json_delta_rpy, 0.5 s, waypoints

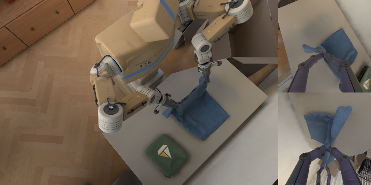R 375 -62 912, 43 49 -76, -88 5 -46, 0, tips 0 -4 146, 0 8 148. L 385 178 905, 43 10 -90, 77 -56 30, 0, tips 0 5 147, 0 -11 148. Base. Camera 419 -358 1941, -22 17 -96, 65 76 -2

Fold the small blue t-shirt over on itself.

{"right": {"position": {"x": 35.8, "y": -0.9, "z": 52.9}, "rotation": {"roll": -3.3, "pitch": -1.1, "yaw": -2.0}, "thumb": {"thumb_x": 0.0, "thumb_y": 24.1, "thumb_z": -14.6}, "index": {"index_x": 0.0, "index_y": -36.1, "index_z": -23.5}}, "left": {"position": {"x": 34.4, "y": 1.6, "z": 50.1}, "rotation": {"roll": -2.7, "pitch": -2.7, "yaw": 1.8}, "thumb": {"thumb_x": 0.0, "thumb_y": -24.3, "thumb_z": -14.6}, "index": {"index_x": 0.0, "index_y": 36.1, "index_z": -22.0}}, "base": {"forward": 0.1, "left": 0.0, "turn_left": 0.0}}
